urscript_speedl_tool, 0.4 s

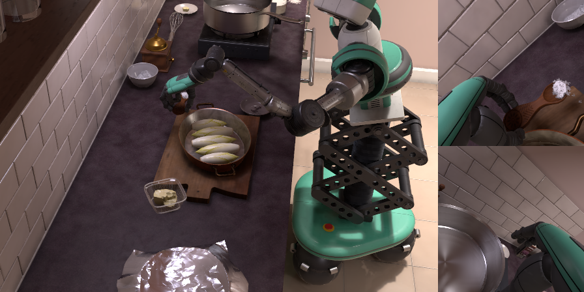R 182 890 2198, -34 94 11, -89 -35 29, 96, tips 15 -12 123, 21 106 124, 4 106 125, -13 107 122, -28 104 102. L -95 1069 1548, -4 100 -2, 97 3 -23, 32, tips 15 -22 124, 24 -68 125, 6 -69 125, -10 -43 56, -22 -42 51. Camera 1176, 2 62 79, 100 -3 0

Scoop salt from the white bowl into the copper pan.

speedl(in_tool([0.000, -0.001, 0.000, 0.00, 0.00, 0.00]), a=5) # right
rq_move(0) # right
set_thumb([0.000, 0.000, 0.000]) # right
set_index([0.000, 0.000, 0.000]) # right
set_middle([0.000, 0.000, 0.000]) # right
set_ring([0.000, 0.000, 0.000]) # right
set_little([0.000, 0.000, 0.000]) # right
speedl(in_tool([-0.134, 0.139, -0.005, -0.05, -0.05, 0.07]), a=5) # left
rq_move(209) # left
set_thumb([0.000, 0.000, 0.000]) # left
set_index([0.000, 0.000, 0.000]) # left
set_middle([0.000, 0.000, 0.000]) # left
set_ring([0.000, 0.000, 0.000]) # left
set_little([0.000, 0.000, 0.000]) # left
